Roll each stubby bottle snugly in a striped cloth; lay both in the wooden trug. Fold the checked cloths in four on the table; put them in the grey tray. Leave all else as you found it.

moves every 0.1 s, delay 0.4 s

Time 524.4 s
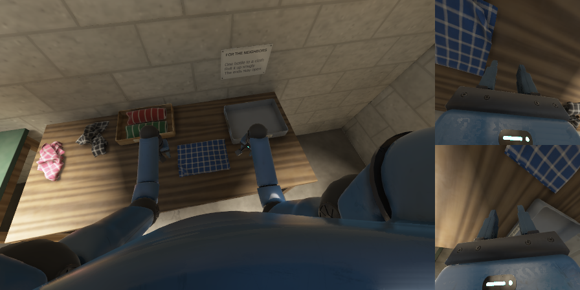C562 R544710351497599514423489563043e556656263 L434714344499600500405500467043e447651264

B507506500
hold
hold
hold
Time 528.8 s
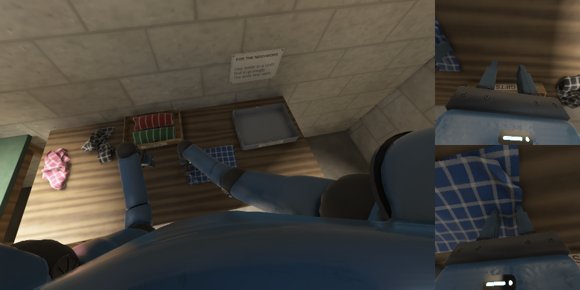C562 R469736338500600500402500480042e522642288 L418710329498599513400498497043e446656246

hold
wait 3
R502503499499500499497
hold
hold
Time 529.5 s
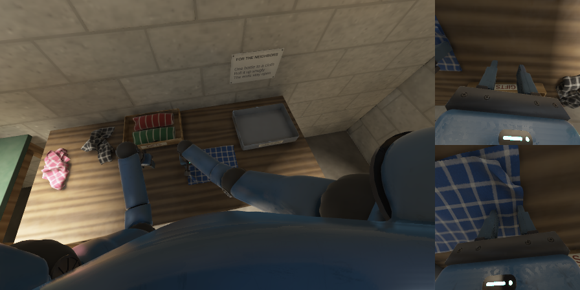C562 R470736338500600500402500480042e522642288 L418710329498599513400498497043e446655246

R503503500500500500495
R504503500
R506502500500500499495
R506503500
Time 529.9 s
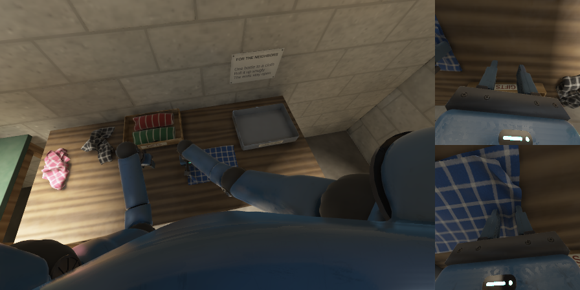C562 R469736338500600500402500480035e521642288 L418710329498599513400498497043e446655246

R505503500500500499495
R506503500
R506503500500500499495
R506503499
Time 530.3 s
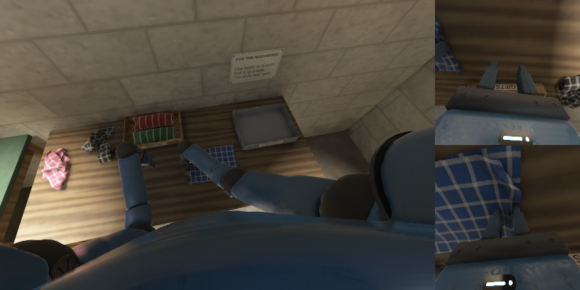C562 R470736338499600500402499480026e522643288 L418710329498599513400498497043e447656246

R506503499500500499495
R506503499
R506503500499500499496
R506503500
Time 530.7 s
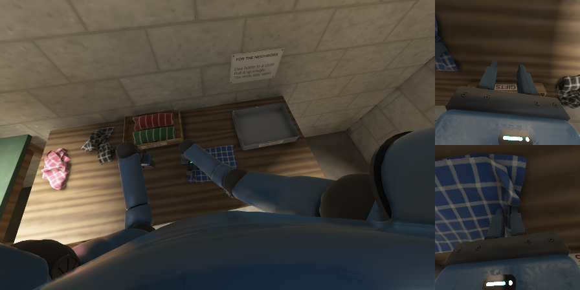C562 R472736338499600500402499480018e523643287 L418710329498599513400498497043e447655246

R506503500500500499497
R506503500
R505503499500501500497
hold
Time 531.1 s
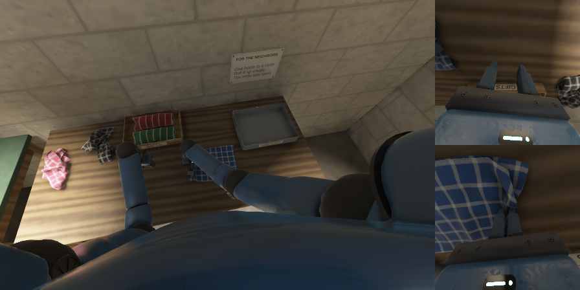C562 R473736338500600500402500480009e524644287 L418710329498599513400498497043e447655246

hold
hold
R503501499
R503499499499499500505
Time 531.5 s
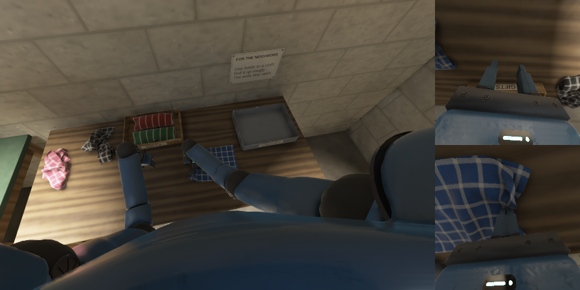C562 R474736339499600500402499480003e526645286 L418710329498599513400498497043e447655246

R503495500
R503491500500500502500
R503487500500501503500
R503486500499500503500
R502487500
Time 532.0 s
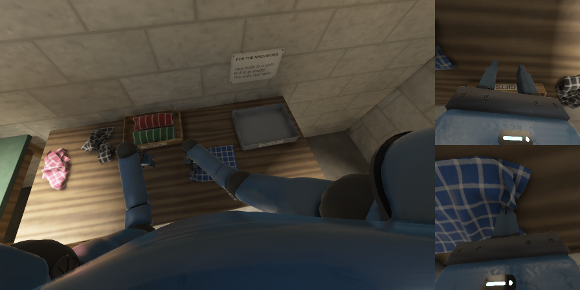C562 R475736338499600500402499480002e526645286 L418710329498599513400498497043e447655246

R502489501500500502500
R502493501
R501496500500500501500
R500497500
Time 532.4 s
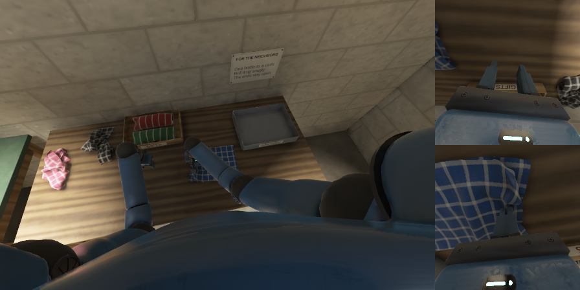C562 R476731338496600499402495480003e530647283 L418710329498599513400498497043e446655246

hold
hold
hold
R501502500
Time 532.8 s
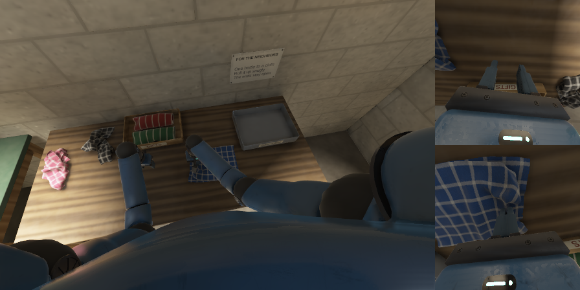C562 R477727339493600499402493480003e532649281 L418710329498599513400498497043e447655246

R502504500500500499500
R503507500500500498500
R504509501501500497500
R506512501501500497500
R505512501501500497510
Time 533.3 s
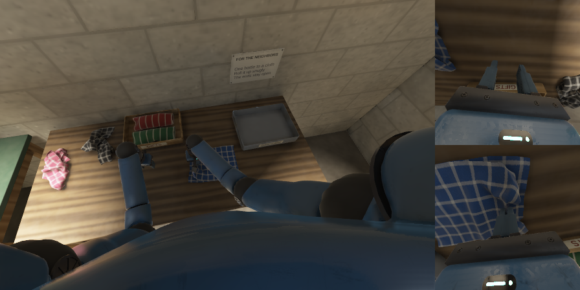C562 R477727339493600499402493480003e532649282 L418710329498599513400498497043e447655246

R503510501500500497504
R501507500500500498508
R499504499
R497502499500500500515
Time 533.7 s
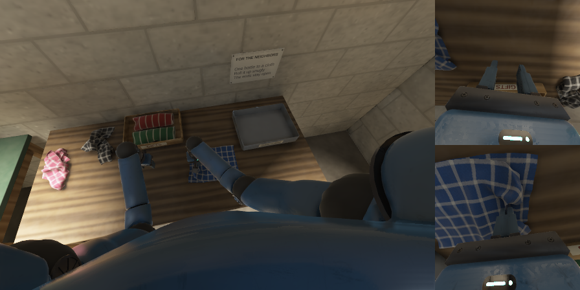C562 R479731339497600499402497480003e531648283 L418710329498599513400498497043e447655246

R496500500
R496501499500500500523
R496500499
R496499499500500500508
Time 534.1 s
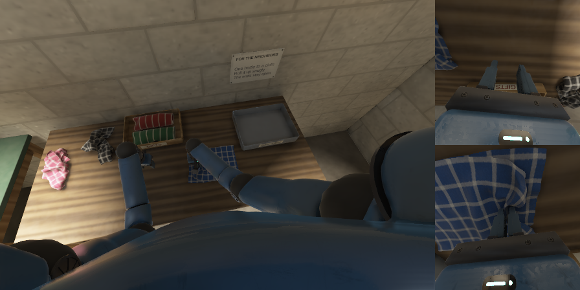C562 R479735339500600500402500480007e529647284 L418710329498599513400498497043e447655246

R496499499
R495499499500500501509
R496499499
R497499499500500500508
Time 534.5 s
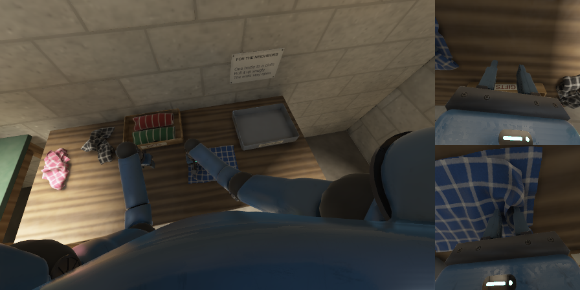C562 R478735339500600500402500480027e528646285 L418710329498599513400498497043e447655246

R498498499
R498497499500500500507
R499496500
R500496500
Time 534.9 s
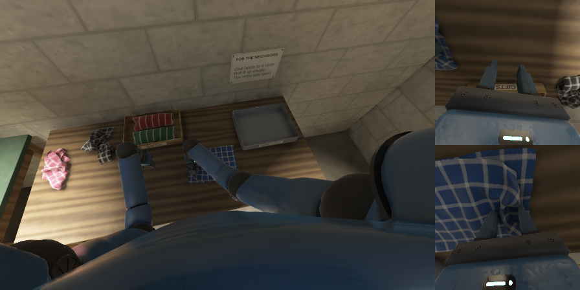C562 R476735338500600500402500480044e527645285 L418710329498599513400498497043e447655246

hold
R501498500
R500499500
R500500500500500500503
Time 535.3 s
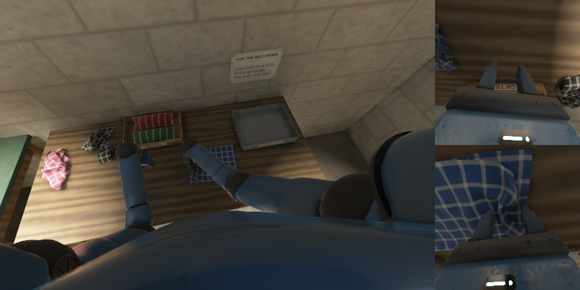C562 R475734338500600500402500480060e527645285 L418710329498599513400498497043e447655246

hold
hold
hold
hold
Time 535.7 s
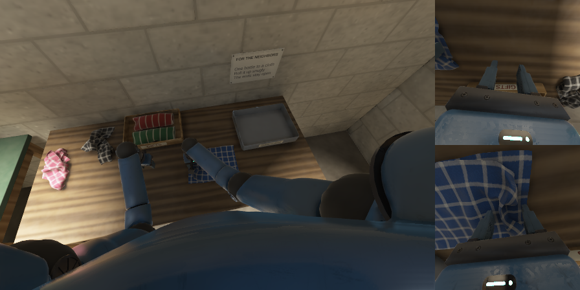C562 R475733338500600500402500480060e527646285 L418710329498599513400498497043e446655246

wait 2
R500501500
R500503500
R499506500
R499507499
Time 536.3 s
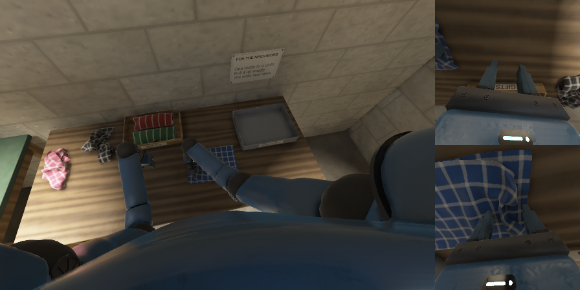C562 R475733338500600500402500480063e527646285 L418710329498599513400498497043e446655246

R500506499
R500505500
hold
R500503500500500500495
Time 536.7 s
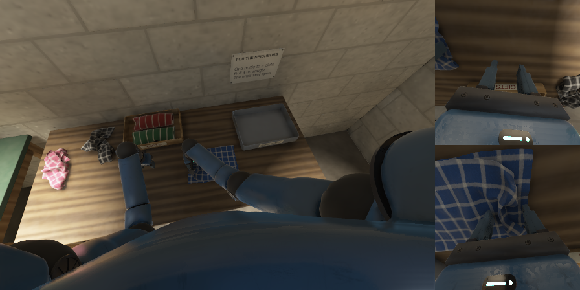C562 R475735338500600499402500480063e526645286 L418710329498599513400498497043e446655246

hold
hold
hold
R501503499500500500497
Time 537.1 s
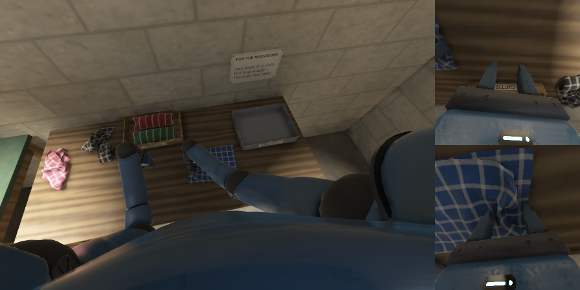C562 R475736339500600500402500480063e525644287 L418710329498599514400498497043e446656246

hold
hold
hold
R501503499500500500495
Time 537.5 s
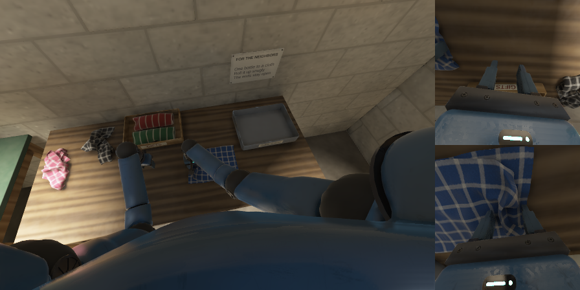C562 R474736339501600500402500480056e525644287 L418710329498599513400498497043e446656246

R503503500
R504503500500500500495
R505503500
R504503500499500500495
R505503500
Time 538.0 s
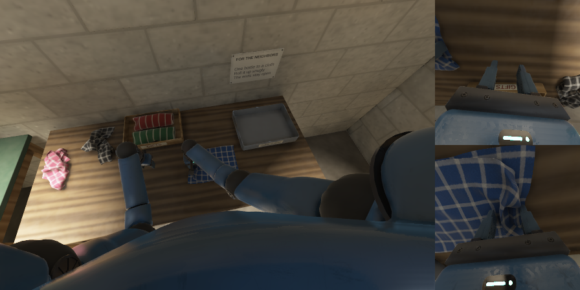C562 R474736339501600500402501480051e525644286 L418710329498599513400498497043e446655246

R505503500500500500495
R505503500
R504503499500500500495
R505503499
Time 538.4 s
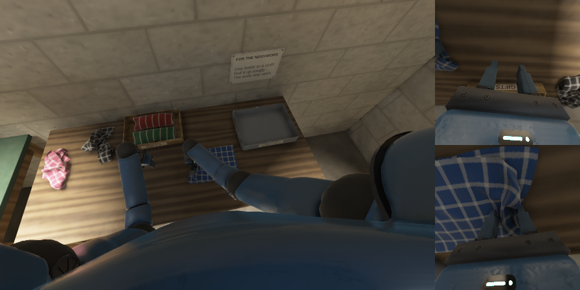C562 R476736339500600500402500480042e526645286 L418710329498599514400498497043e447655246

R505503500499500500495
R505503500
R505503500500500500495
R505503500
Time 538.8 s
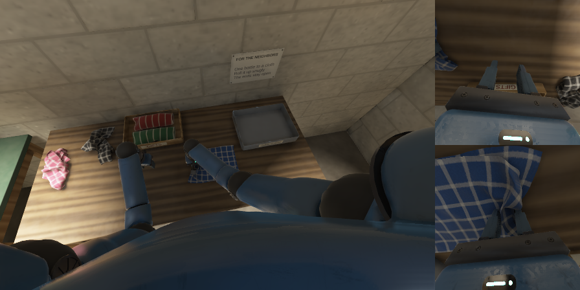C562 R477736339500600500402500480032e527645286 L418710329498599513400498497043e447655246

R505503500500500500495
R505503499
R505503499499500500495
R505503500
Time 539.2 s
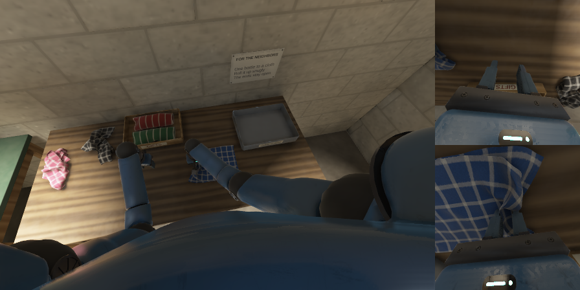C562 R478736340500600500402500480022e528646285 L418710329498599513400498497043e447655246

R505503500500500500495
R505503500
R505503499500500500495
R505503499
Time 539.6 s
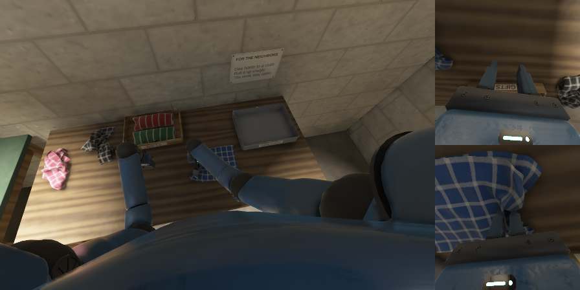C562 R480736340500600500402500480015e529646285 L418710329498599513400498497043e447655246

R505503500
hold
hold
hold
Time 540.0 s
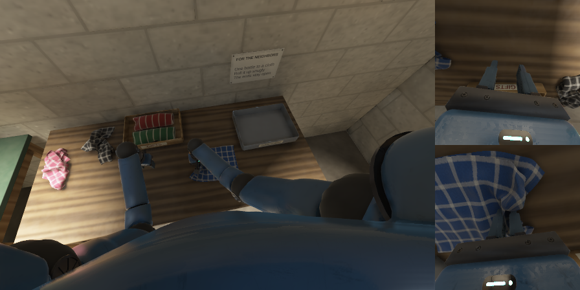C562 R481736340499600500402500480014e530647284 L418710329498599513400498497043e447655246

R502501499
R502499499
R502496500
R503492500
R503488500
